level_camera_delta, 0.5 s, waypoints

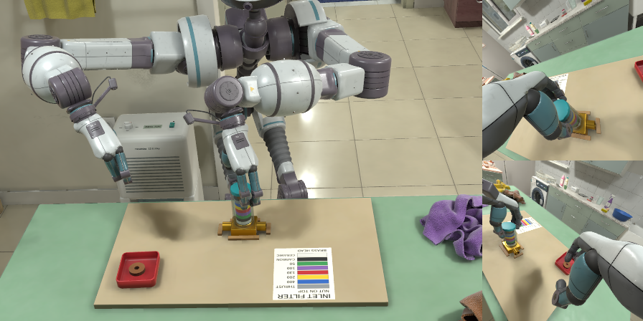R -359 903 1366, 21 97 8, 37 -1 -93, 30, tips 24 24 133, 25 93 135, 8 54 93. L -73 970 1351, -2 100 1, -44 -1 90, 54, tips 21 -20 153, 34 -95 155, 9 -95 154. Camera 1103, -4 54 84, 100 8 0

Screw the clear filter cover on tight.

R500500500500500500501t500500500i500500500m500500499 L500499500499470498491t500496500i500509500m499505500
